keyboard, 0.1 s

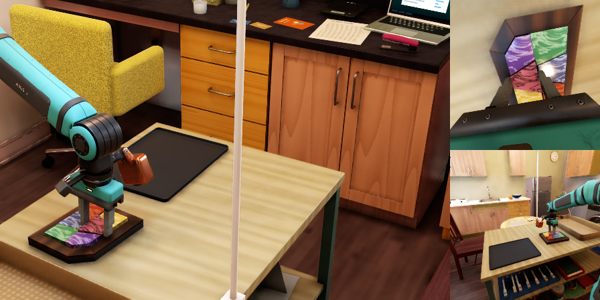R -268 880 1311, -8 100 5, -86 -9 50, 54. Camera 1741, 1 46 89, 100 -2 0

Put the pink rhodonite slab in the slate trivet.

> x3
